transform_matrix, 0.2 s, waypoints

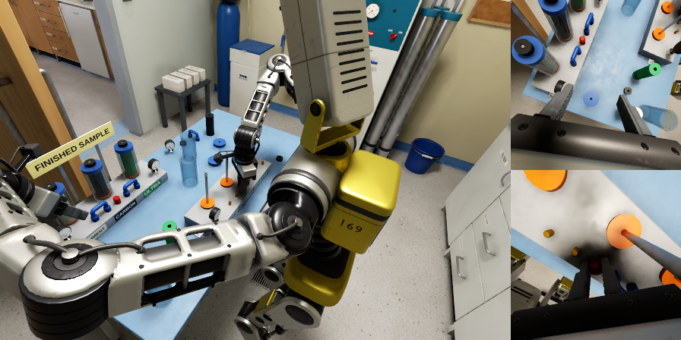R 291 -88 59, 0 1 -100, 78 -63 0, 19. L 510 341 224, 8 -46 -88, -98 -17 0, 72. Base. Camera -17 498 717, 31 -69 -66, -88 -47 8
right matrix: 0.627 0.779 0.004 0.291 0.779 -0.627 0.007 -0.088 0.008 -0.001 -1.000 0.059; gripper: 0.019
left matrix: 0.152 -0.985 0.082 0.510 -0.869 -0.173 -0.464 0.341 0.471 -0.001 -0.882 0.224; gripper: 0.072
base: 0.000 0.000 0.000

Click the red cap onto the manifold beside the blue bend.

right matrix: 0.630 0.777 -0.003 0.291 0.777 -0.630 0.008 -0.088 0.004 -0.007 -1.000 0.050; gripper: 0.000
left matrix: 0.153 -0.985 0.081 0.511 -0.869 -0.173 -0.464 0.341 0.471 0.001 -0.882 0.224
